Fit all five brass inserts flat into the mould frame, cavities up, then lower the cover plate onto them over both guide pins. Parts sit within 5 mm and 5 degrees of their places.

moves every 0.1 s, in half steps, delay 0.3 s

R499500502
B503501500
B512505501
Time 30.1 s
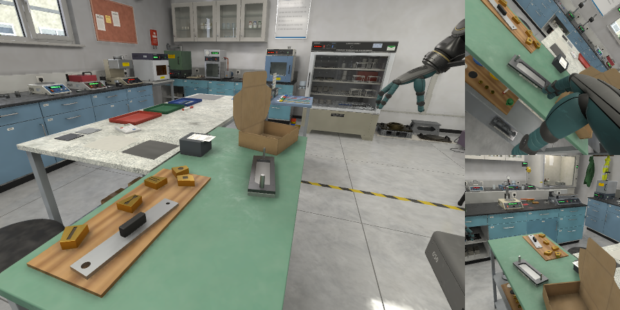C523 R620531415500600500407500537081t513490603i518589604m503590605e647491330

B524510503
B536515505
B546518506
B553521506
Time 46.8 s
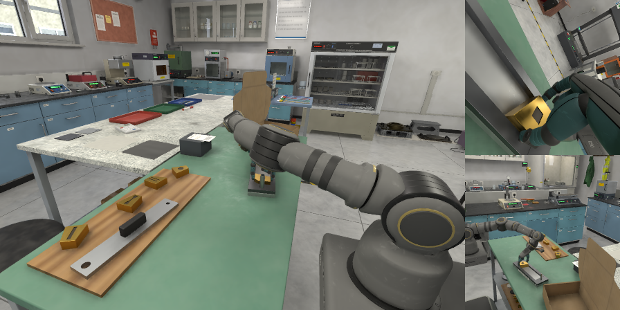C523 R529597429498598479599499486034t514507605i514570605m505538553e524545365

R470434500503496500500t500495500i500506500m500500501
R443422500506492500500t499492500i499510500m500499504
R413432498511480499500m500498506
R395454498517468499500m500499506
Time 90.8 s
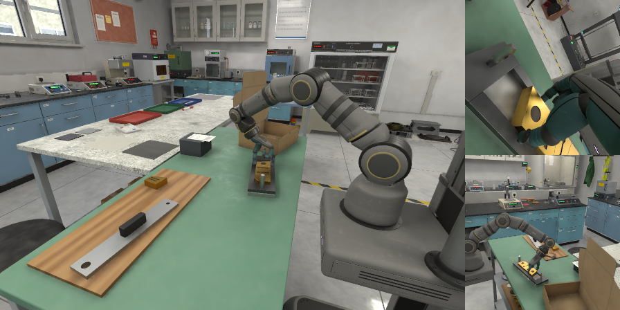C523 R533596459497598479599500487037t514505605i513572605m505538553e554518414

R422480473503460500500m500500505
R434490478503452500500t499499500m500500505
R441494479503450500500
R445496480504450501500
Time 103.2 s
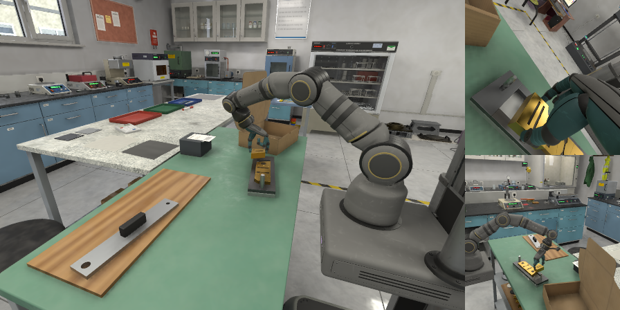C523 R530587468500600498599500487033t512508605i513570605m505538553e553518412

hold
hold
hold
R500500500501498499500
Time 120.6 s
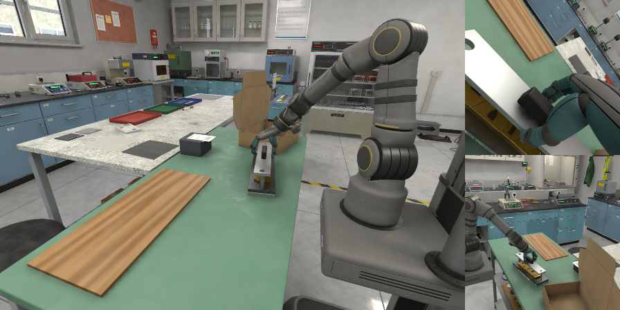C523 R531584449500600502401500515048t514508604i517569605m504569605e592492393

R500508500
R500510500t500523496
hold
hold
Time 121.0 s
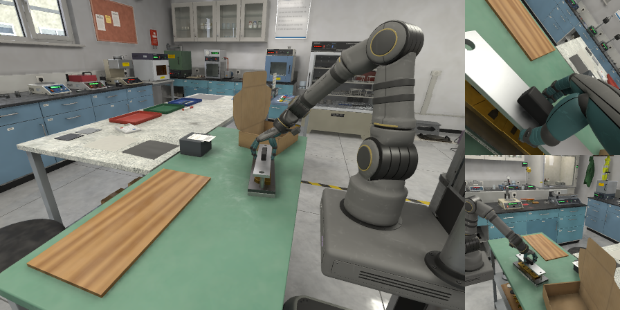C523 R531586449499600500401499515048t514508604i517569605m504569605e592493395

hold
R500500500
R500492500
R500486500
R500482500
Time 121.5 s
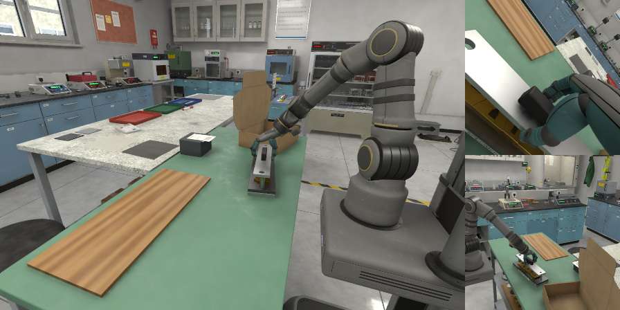C523 R531586449499600500401499515048t514508604i517569605m503569605e592493396

R499482501
hold
R499492501
hold
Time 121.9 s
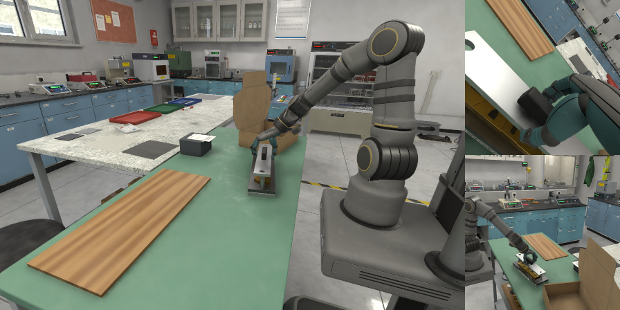C523 R532585449499600500401499515048t513508604i517569605m503569605e592493395

hold
R500496500499496501500
R499496501500494503500
hold
hold
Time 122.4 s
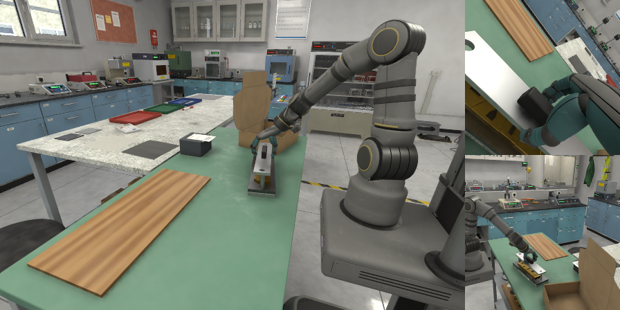C523 R531584449499600500401499515048t513508604i517569605m503569605e592492394

hold
hold
R500500500501500499500
R501504499t499523496i500486498
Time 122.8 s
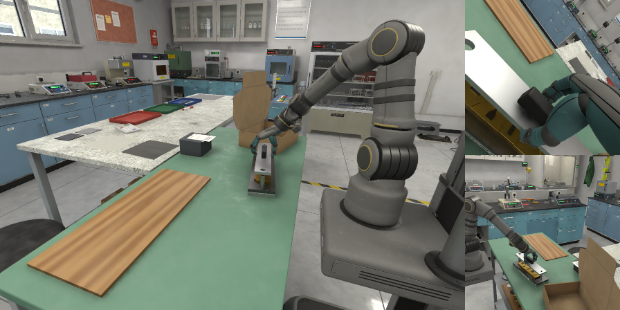C523 R531584450498600500401498513048t513508604i517569605m503569605e592492395

R501506499
R500508500501500499500
R500508500
R500508500
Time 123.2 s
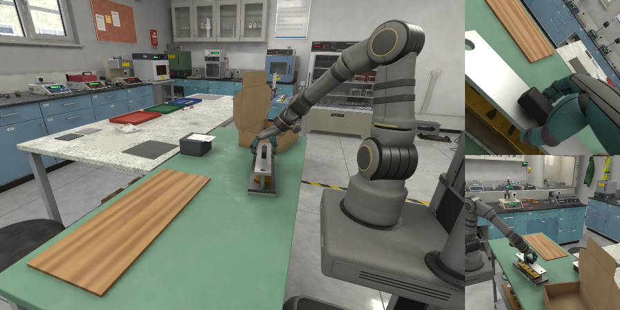C523 R531584450498600500401498513048t513508604i517569605m503569605e592492395

R499508499t502523497i500486498
R500510500
hold
hold
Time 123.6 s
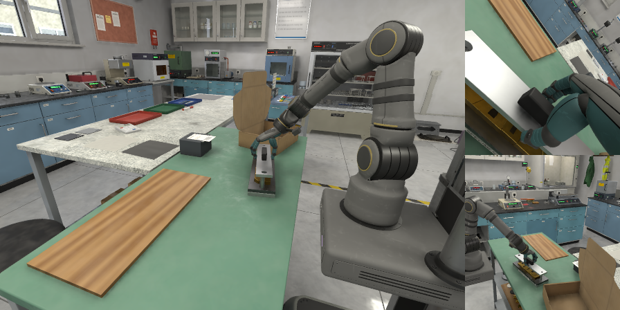C523 R531586450499600501401499513048t512508604i518569605m504569605e592493396

hold
R500500500
R499492499
R499486499
R497482500t503524497
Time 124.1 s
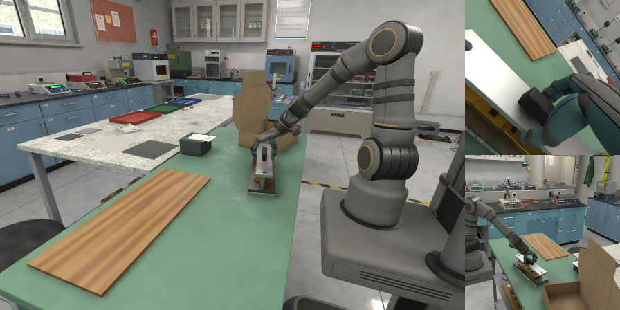C523 R532586450499600501401499513048t512507604i518568605m504569605e592493396

R499482501
hold
hold
hold
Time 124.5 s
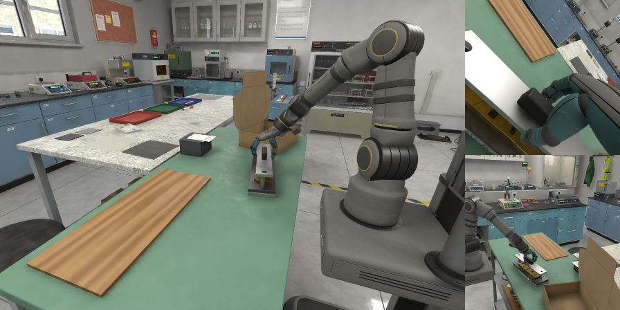C523 R531585449499600501401499513048t513507604i518568605m504569605e592493395

hold
R499498501
R499502501500502500500
R499506501
R500508500
R500508500
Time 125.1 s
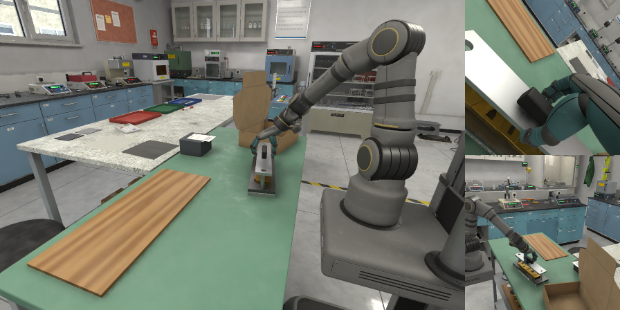C523 R531584450499600501401499513048t513507605i518568605m504569605e592492394

R500508500
R500508500
R500508500
hold
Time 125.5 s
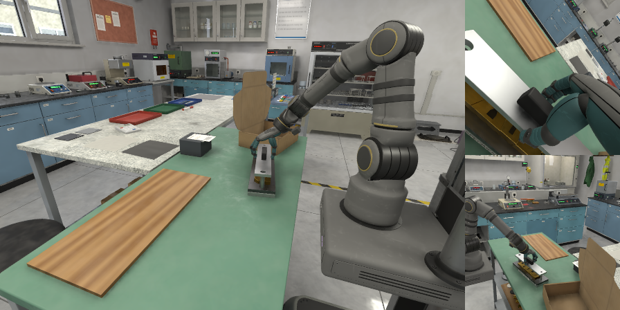C523 R531586450499600501401499514048t513507605i518568605m504569605e592493395

hold
hold
hold
R500504500
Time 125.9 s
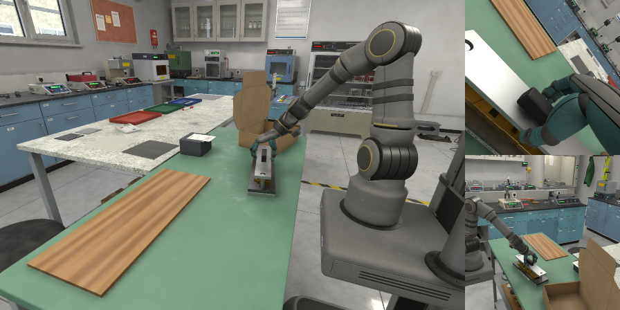C523 R531587450499600501401499514048t513507605i518568605m504569605e592493397

R499512501501500499500
R500522500
R500528500
R500524500
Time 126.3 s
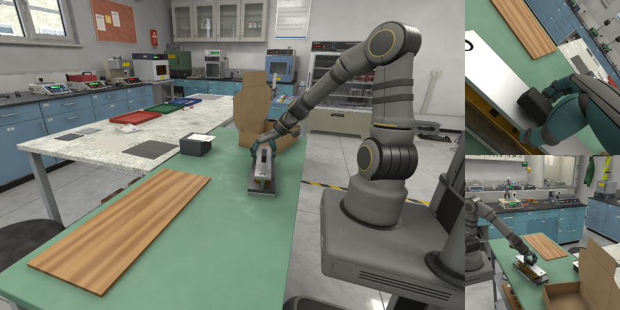C523 R531588450499600501401499514048t513507605i518568605m504569605e592493397

R500520500
R500512500
R500508500
hold
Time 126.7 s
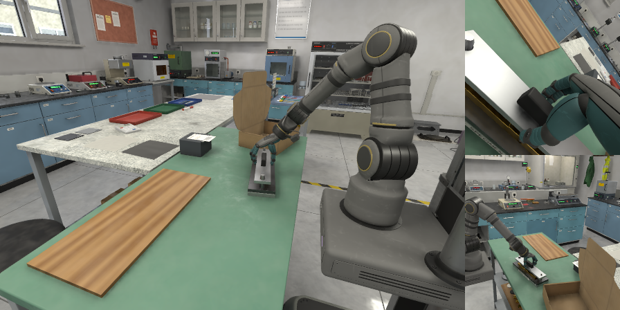C523 R531592450500600501401499514048t513507605i518568605m504569605e592494400

hold
hold
R499500501t501518498i499490499m500494499
R499498501t500506500i500497500m500498500
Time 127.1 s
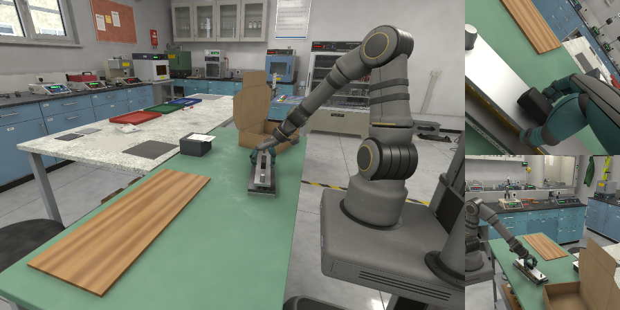C523 R531594450500600501401499514048t513507605i518568605m504569605e592494402

R500496500t500499500i500501500m500501500
R500492500t500499500i500501500m500501500
R500478500t500499500i500502500m500502500
R501458499t500498500i500502500m500502500
R507432498t500495500i500506500m500506500
R515410495t500490500i500511500m500511500
R533396490i500510500m500510500
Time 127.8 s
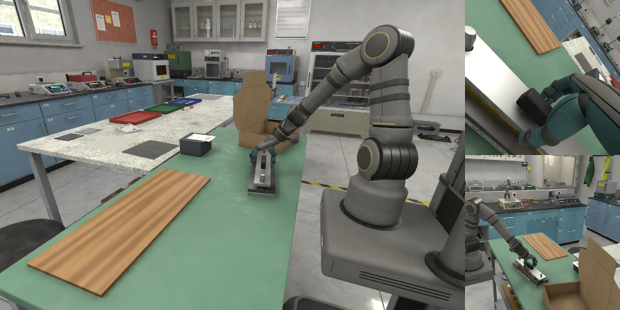C523 R531593450499600501401499514053t513505605i518570605m504571605e592494401

R549392484t500495500
R561402480
R564416477
R560434478
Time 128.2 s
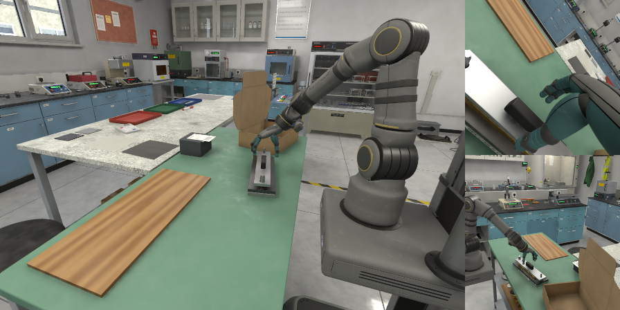C523 R533580449499600502401499514071t513496605i518581606m504580605e592492390

R551450482
R535468488
hold
hold
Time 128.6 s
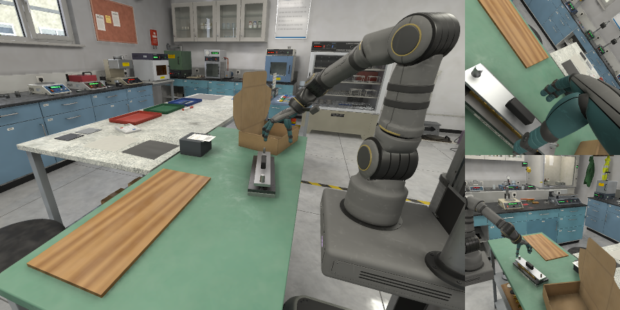C523 R543566446499600502401499514075t513495605i518583605m504583605e592491375

R501498501499500499500
hold
R499500501
hold
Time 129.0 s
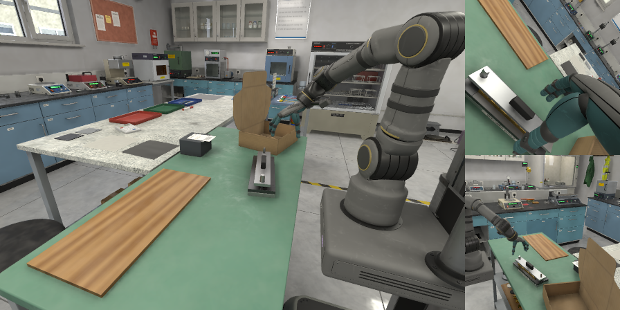C523 R548562444499600501401499514075t513495605i518583605m504583605e592492370

hold
hold
R497500503
hold
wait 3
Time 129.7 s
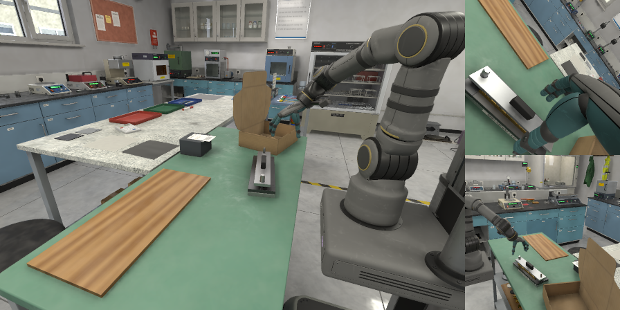C523 R548562444500600501401500514075t513495605i518583605m504583605e592492371

hold
hold
hold
hold
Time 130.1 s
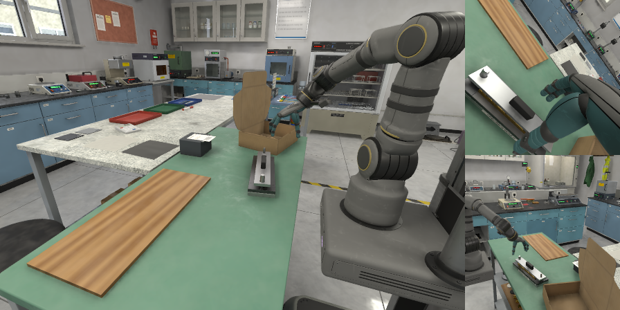C523 R548562444500600501401500514075t513495605i518583605m504583605e592492371

hold
hold
hold
hold
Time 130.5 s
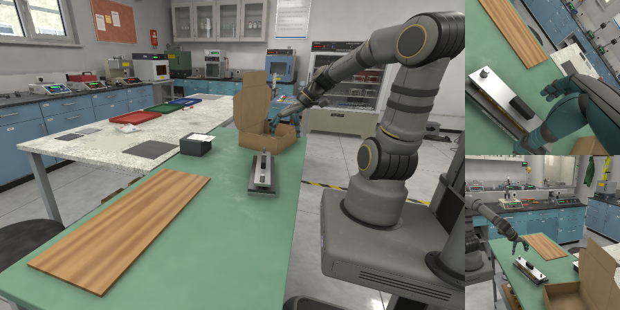C523 R548562444500600501401500514075t513495605i518583605m504583605e592492371

done
